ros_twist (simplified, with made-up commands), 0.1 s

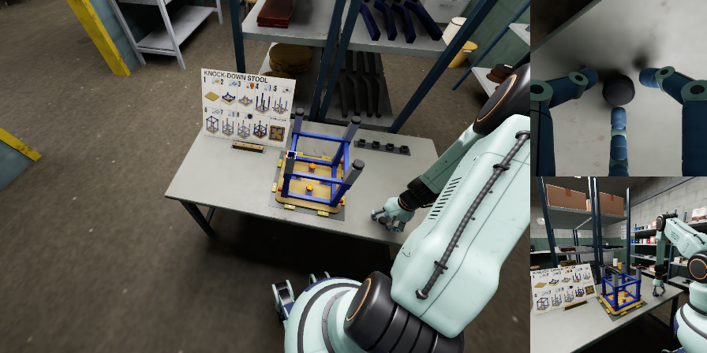R 222 -333 25, 0 0 -100, 100 8 0, 48, tips 0 -32 147, 28 16 147, -27 16 146. Base. Camera 42 195 783, 54 -12 -84, -21 -98 0

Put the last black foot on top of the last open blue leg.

twist: {linear: {x: 0.000, y: 0.000, z: 0.000}, angular: {x: 0.00, y: 0.00, z: 0.00}}
gripper: {position: 0.044}
thumb: {thumb_x: 0.000, thumb_y: 0.056, thumb_z: 0.000}
index: {index_x: -0.052, index_y: -0.030, index_z: 0.000}
middle: {middle_x: 0.043, middle_y: -0.025, middle_z: -0.001}
cmd_vel: {linear: {x: 0.000, y: 0.000}, angular: {z: 0.00}}
